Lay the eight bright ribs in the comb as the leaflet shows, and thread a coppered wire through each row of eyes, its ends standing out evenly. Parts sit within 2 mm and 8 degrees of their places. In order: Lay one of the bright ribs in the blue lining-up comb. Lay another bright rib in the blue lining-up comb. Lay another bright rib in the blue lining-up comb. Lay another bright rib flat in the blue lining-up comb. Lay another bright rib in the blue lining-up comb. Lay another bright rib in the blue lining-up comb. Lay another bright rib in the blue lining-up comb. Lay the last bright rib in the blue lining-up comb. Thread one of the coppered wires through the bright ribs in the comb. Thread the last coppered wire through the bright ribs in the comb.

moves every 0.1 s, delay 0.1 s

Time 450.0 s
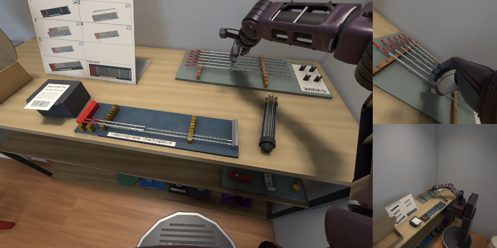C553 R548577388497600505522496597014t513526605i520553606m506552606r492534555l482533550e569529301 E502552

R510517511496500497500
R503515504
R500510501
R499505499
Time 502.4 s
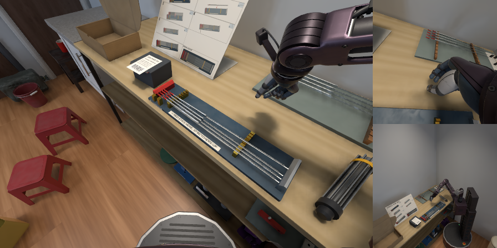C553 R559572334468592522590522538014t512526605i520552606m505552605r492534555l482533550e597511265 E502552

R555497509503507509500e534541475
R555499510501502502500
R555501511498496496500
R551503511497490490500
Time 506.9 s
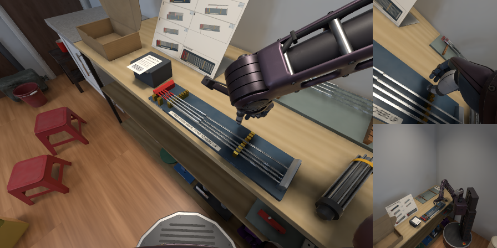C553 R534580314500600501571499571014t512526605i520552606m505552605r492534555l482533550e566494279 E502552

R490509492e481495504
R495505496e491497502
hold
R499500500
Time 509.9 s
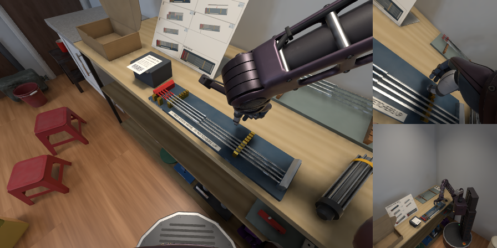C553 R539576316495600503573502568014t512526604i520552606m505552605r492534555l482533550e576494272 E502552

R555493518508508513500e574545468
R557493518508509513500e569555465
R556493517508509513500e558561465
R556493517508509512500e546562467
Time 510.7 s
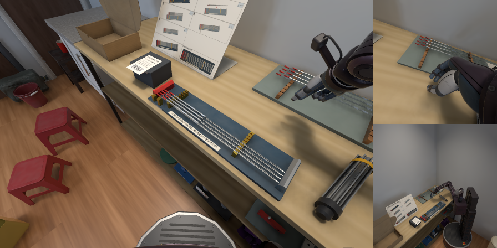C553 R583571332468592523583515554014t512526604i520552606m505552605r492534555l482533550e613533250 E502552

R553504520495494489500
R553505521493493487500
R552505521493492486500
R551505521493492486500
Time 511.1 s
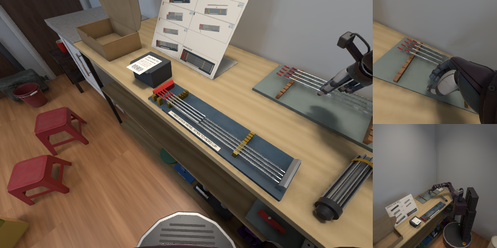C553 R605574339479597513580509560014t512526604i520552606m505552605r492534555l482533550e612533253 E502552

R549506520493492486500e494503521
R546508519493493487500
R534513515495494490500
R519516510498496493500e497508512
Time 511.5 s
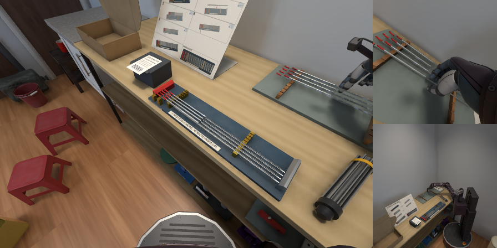C553 R626577345495600501574503567014t512526604i520552606m505552605r492534555l482533550e609534261 E502552

R507516505e500510506
R502513502500499498500
R499507501
hold
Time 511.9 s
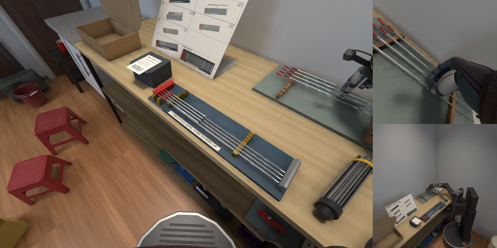C553 R630583347500600500572501569014t512526604i520552606m505552605r492534555l482533550e609537263 E502552

hold
hold
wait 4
R499498500
hold
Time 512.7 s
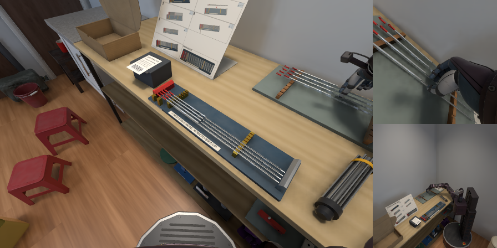C553 R630584348500600500572500569014t512526604i520552606m505552605r492534555l482533550e609537263 E502552

hold
hold
R499504500
R498509500
R498513500e501508501
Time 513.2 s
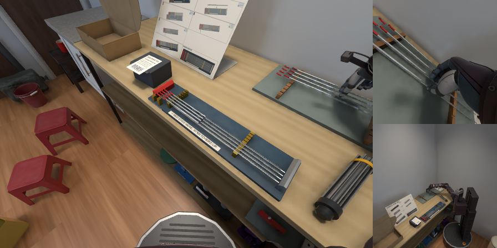C553 R630585348500600500572500569014t512526604i520552606m505552605r492534555l482533550e609537263 E502552

R499513500e501509500
R499510500e501508500
R499508500
hold
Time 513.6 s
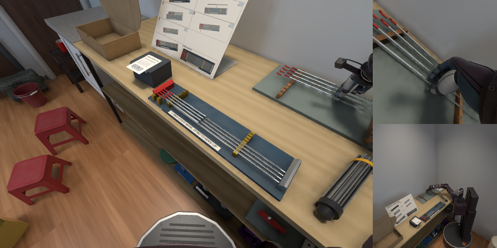C553 R629589348500600500572500569014t512526604i520552606m505552605r492534555l482533550e610540264 E502552

hold
hold
Rt500505500i500494500m501496501
hold
Rt500505500i500494500m500495500
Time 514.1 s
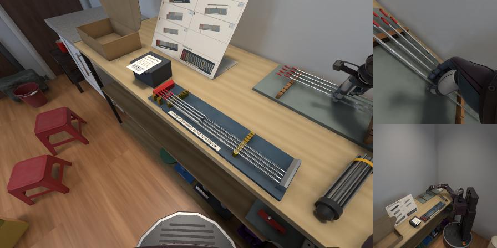C553 R629590348500600500572500569010t512527605i520550606m505549606r492534555l482533550e610540264 E502552

Rt500505500i500493500m500494500
Rt500505500m500494500
Rt500501499i500497499m500499499
Rt501504498m499499498r500500499l500500499
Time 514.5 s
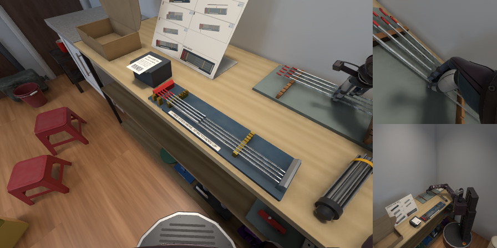C553 R629590348500600500572500569001t512531605i521544606m506545607r492534555l482533550e610540264 E502552

Rr500500498
Rm500499499l500500498
Rt500503499i499498499r500501498
hold
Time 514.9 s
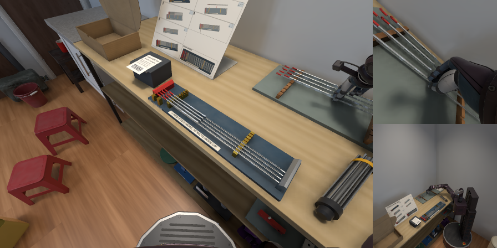C553 R629590348500600500572500569001t513531604i521545606m505545605r492534554l482533548e610540264 E502552

hold
hold
hold
R499498499
R499492499
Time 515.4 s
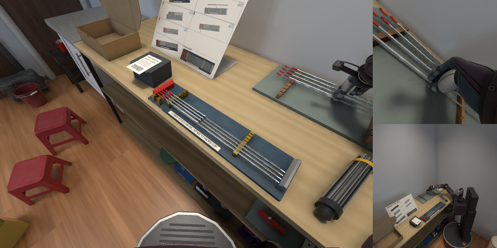C553 R629590348500600500572500569001t513531604i520545605m506545605r492535553l482533548e610540264 E502552

R499484499
R499476500
R499471500
R499471500
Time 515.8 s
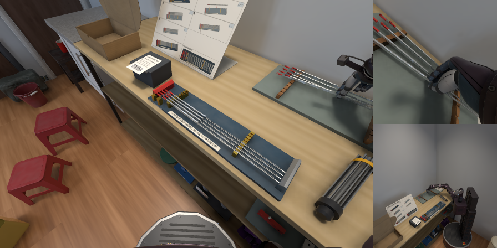C553 R629583348500600500572500569001t513531604i520545605m506545605r492535553l482533548e609538263 E502552

R499474499
R499480499
R499487499
R499493499
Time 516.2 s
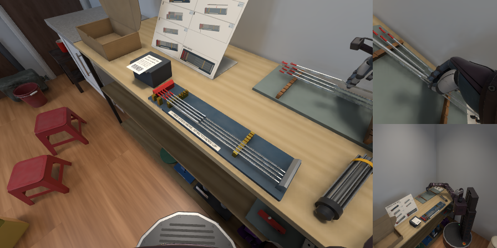C553 R629574348500600500572500569001t513531604i520545605m506545605r492535553l482533548e609536264 E502552

hold
hold
hold
hold
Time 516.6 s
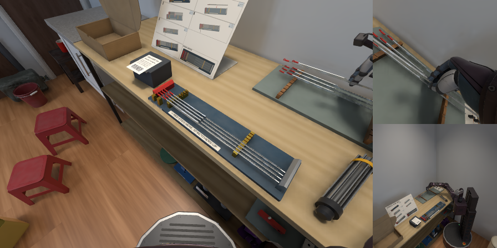C553 R629573348500600500572500569001t513531604i520545605m506545605r492535553l482533548e609536264 E502552

R490499498
R479499495
R466499492e503498491
R458499490501500500500e503498491
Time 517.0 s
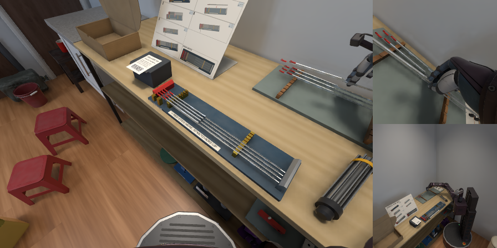C553 R624573347500600500572500569001t513531604i520545605m506545605r492535553l482533548e609535262 E502552

R449499488e501495495
R443500486e499493498
R440499486500500501500e495485503
R439500487e491477506
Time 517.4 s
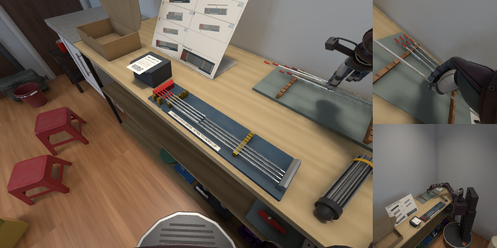C553 R604573342500600501572499569001t513531604i520545605m506545605r492535553l482533548e609532261 E502552

R440499487500500501500e486470510
R440500486500500501500e482468513
R440500487e478467516
R439500488500500501500e470462519
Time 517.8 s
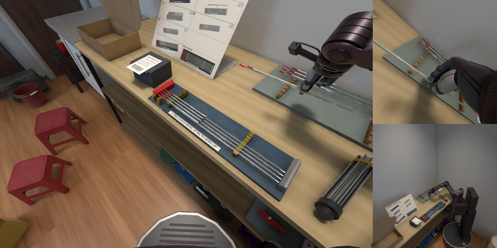C553 R580573337499600502572499569001t513531604i520545605m506545605r492535553l482533548e602520266 E502552

R440499490e464461521
R440499491501500501500e457461521
R439499492e454468523
R439500493e448470521
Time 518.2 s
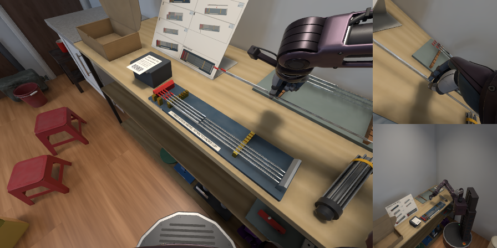C553 R556573333499600504572498569001t512531604i520545605m506545605r492535553l482533548e586505275 E502552

R440500494e446475521
R441501494e443477516
R449507493501500501500e450485515
R458513491e459495514
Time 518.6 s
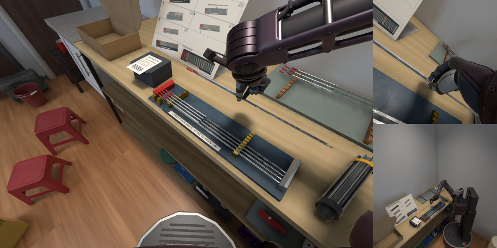C553 R533574331498600504572498569001t512531604i520545605m506545605r492535553l482533548e563496282 E502552

R470519490
R478521490
R486519491
R491514493
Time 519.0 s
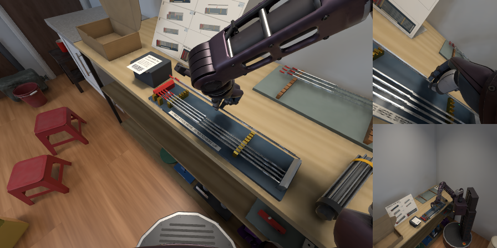C553 R521581327498600505572498569001t512531604i520545605m506545605r492535553l482533548e554497288 E502552

R496507496
hold
hold
hold
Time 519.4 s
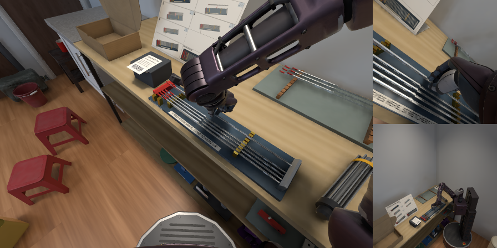C553 R520584326498600505572498569001t512531604i520545605m506545605r492535553l482533548e553498289 E502552

hold
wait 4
R499505499499500499500
R498510499498500498500
R498511499498500497500
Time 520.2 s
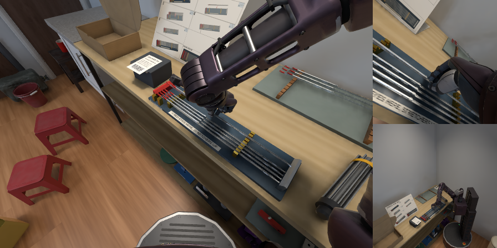C553 R520586326499600503572499569001t512531604i520545605m506545605r492535553l482533548e552499290 E502552

R498508499
R499505499499500499500
hold
hold
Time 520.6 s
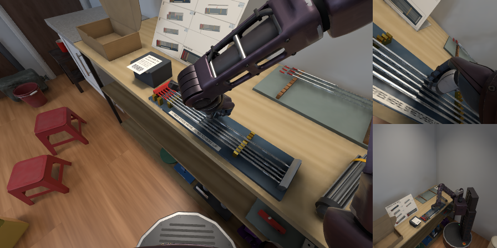C553 R520588326501600502572498569001t513532604i520545605m506545605r492535553l482533548e550501292 E502552

hold
hold
Rt501501500i500499500m500499500
Rt500499500i500499500m500499500
Rt500498500i500502500m500502500
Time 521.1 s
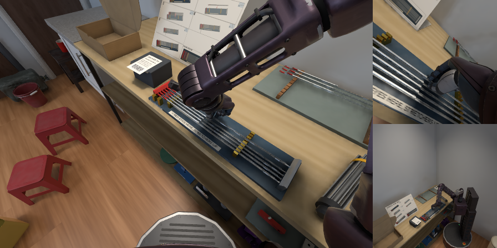C553 R520588326500600502572498569001t513531604i520545606m506546605r492535553l482533548e550501291 E502552

Rt500495500i500504500m500504500
Rt500495500i500505499m500505499
Ri500504500m500504500
Rt500495501
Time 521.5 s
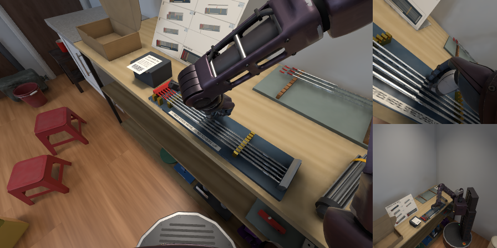C553 R520588326500600502572498569007t513530603i520550605m506550605r492535553l482533548e550501291 E502552

Rt500494501
hold
Rt499494502
R499497500t499494502
R499491500
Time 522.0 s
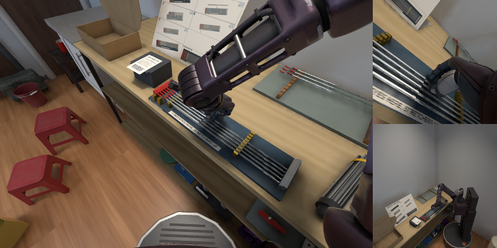C553 R520588326501600502572498569011t513527603i520551606m506551605r492535553l482533548e550500291 E502552

R501484502t500499501i500502500m500501500r500500501
R505479505t500503500l500500501
R513477508501501502500m500501500r500500502e517490486
R523477511502502504500
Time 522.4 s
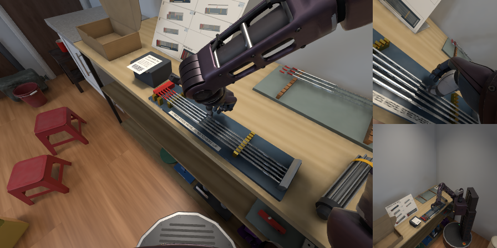C553 R521582327500600502572498569015t512525605i520552606m506552605r492535553l482533548e555497287 E502552

R537480512504504508500l501500501
R549487511506506512500r500499501l501500501
R557492510508507515500
R559494510508508515500l500500501e575531468
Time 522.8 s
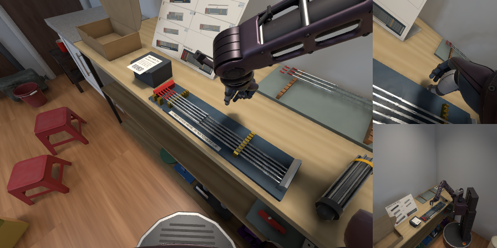C553 R537575332488599508576504564014t512526605i520553606m506552605r492534555l482533549e577499277 E502552

R558494510508508515500e574545466
R558494510508508515500e567553464
R559495510508507515500e554553462
R558495510507507513500e541551465
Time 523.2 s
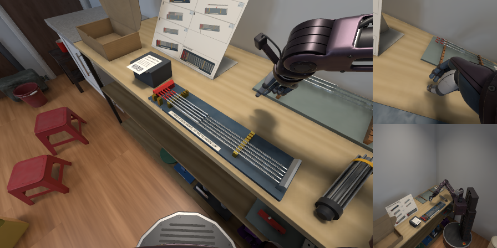C553 R560573337468592521581515557014t512526605i520553606m506552605r492534555l482533550e603518263 E502552

R557496511505505509500e529546472
R557498512e518533480
R557501512499499497500
R556503513496495490500
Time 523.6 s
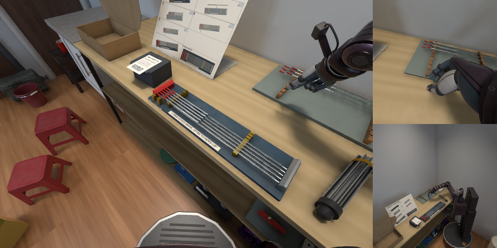C553 R583571342460587528582521554014t512526605i520553606m506552605r492534555l482533550e611532255 E502552

R555504513493493486500
R554505514492493484500
R554505514492493483500
R554505514492492483500
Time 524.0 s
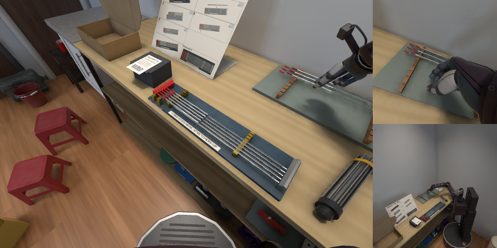C553 R606574346474595516579512560014t512526605i520553606m506552605r492534555l482533550e610532258 E502552

R553505513492492484500e493504521
R550506513492493484500e492507522
R541510511494494486500
R527515508496496490500
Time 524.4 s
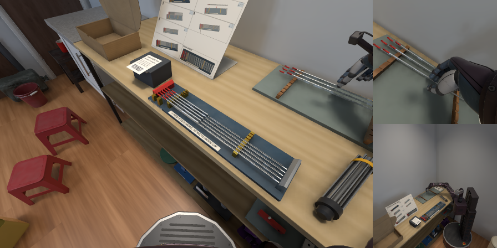C553 R628577351493600503574503567014t512526605i520553606m506552605r492534555l482533550e607534266 E502552

R513516504498498494500
R504515502
R500510501
hold
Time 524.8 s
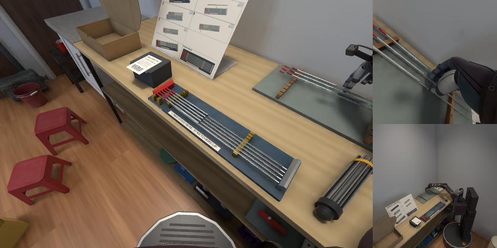C553 R634583352500600499573500569014t512526605i520553606m506552605r492534555l482533550e607537269 E502552

hold
hold
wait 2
R499499500500499500500
R499500500
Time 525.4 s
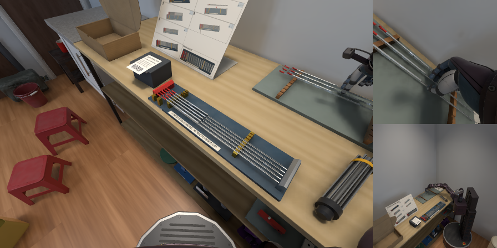C553 R634584352500600500572500569014t512526605i520553606m506552605r492534555l482533550e607537269 E502552

R499504500
R498509499
R498512499
R499512499
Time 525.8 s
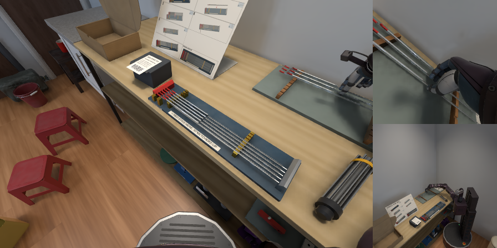C553 R634587352500600500572500569014t512526605i520553606m506552605r492534555l482533550e607538269 E502552

R499510499
R499508499
hold
R499502499
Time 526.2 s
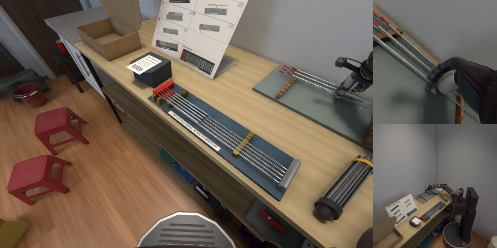C553 R634590352500600500572500569013t512526605i520553606m506551605r492534555l482533550e607539269 E502552

Rm500502501
hold
Rm499503501
Rt500507500i500494500m500497501
Rm500496501
Ri500493500
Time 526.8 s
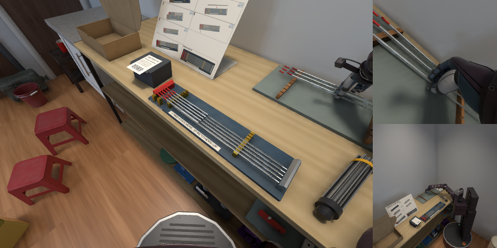C553 R634590352500600500572500569006t512530605i520549606m505549605r492534555l482533550e607539269 E502552

Rt500507499i499493499m500495500
Rt500502499m500494499
Rt501505498i499497499m500499499
Rr500500498l500500499
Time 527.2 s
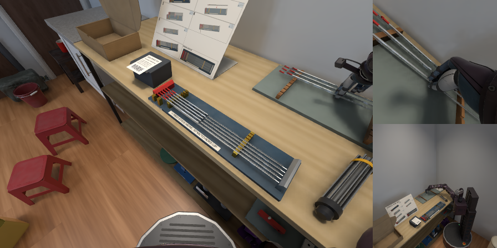C553 R634590352500600500572500569001t512531605i520545606m506545606r492534555l482533550e607539269 E502552

Rl500500498
Ri500499499
Rr500501498l501501498
hold
hold
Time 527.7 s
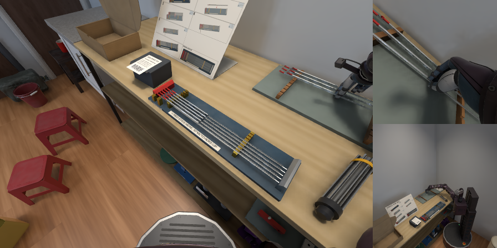C553 R634591352500600500572500569001t513532605i520546605m505546605r492534552l482534548e607539269 E502552

R499495500
R499489500
R499480500
R499473500
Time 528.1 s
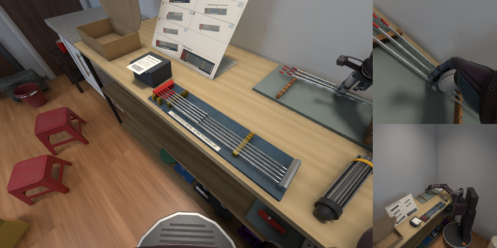C553 R634587352500600500572500569001t513533604i521546605m506547605r492534552l482534547e607538269 E502552

R499471499
R499472499
R499477499
R499483500
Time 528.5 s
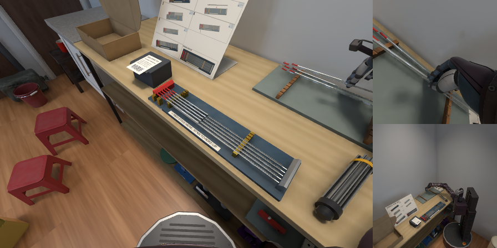C553 R634576352500600500572500569001t513533604i521546605m506547605r492534552l482534547e606535269 E502552

R499490500
hold
hold
R499499499
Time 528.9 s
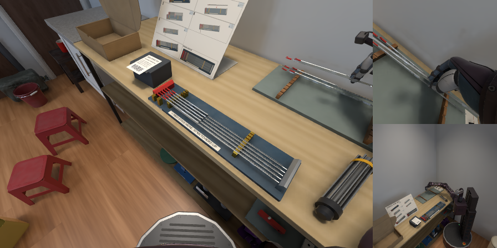C553 R634574352500600500572500569001t513533604i521546605m506547605r492534552l482534547e606534269 E502552

hold
hold
R490499497
R480499494
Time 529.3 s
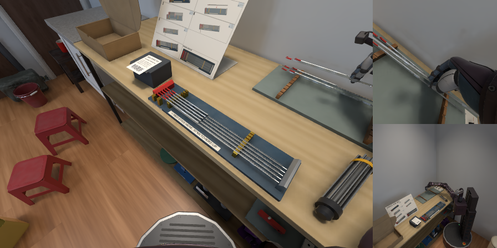C553 R633574352500600500572500569001t513533604i521546605m506547605r492534552l482534547e606534268 E502552

R469499490501500500500
R462499487
R454499485t500504499i499497499m500498499
R448499484e503497491
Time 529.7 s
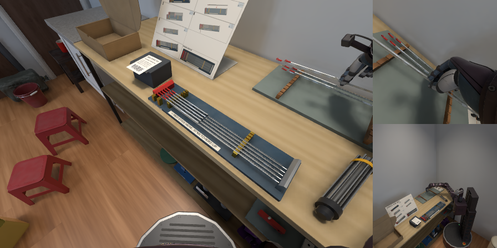C553 R619574348500600501572499569001t513533604i520546605m506547605r492534552l482534547e609535263 E502552

R445499483500500500500e501495494
R444499482e499491497
R443499482e495483501
R444500483500500501500e490473504
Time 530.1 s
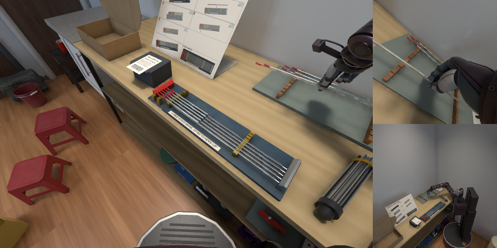C553 R597574341501600502572498569001t512532605i520546605m506547605r492534552l482534547e608531262 E502552

R443500484e485468508
R444499485500500500500e480467513
R443499487e476468518
R442499489e471468521
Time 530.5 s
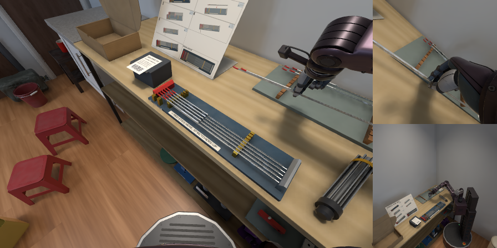C553 R575574335501600503572497569001t512532605i520546605m506547605r492534552l482534547e601518266 E502552

R443500492500500501500e462464522
R442500494e453461522
R442499495e446462522
R442499497500500500500e445470521
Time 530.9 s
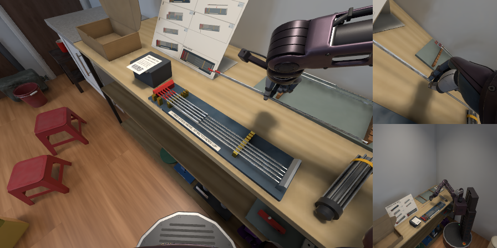C553 R552574333501600503572497569001t512532605i520546605m506547605r492534552l482534547e583503276 E502552

R443501498e448481521
R445503497e449486518
R452508495e452488514
R461513493501500500500e460494512
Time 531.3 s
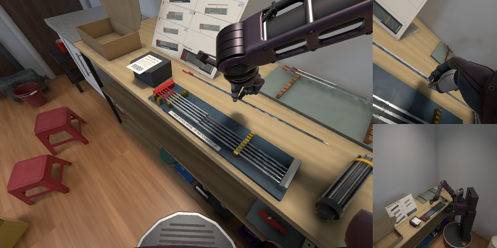C553 R531575332501600503572497569001t512532605i520546605m506547605r492534552l482534547e562496283 E502552

R473518491e472502513
R481520491e481506512
R488517492e490508511
R492513494e497509510
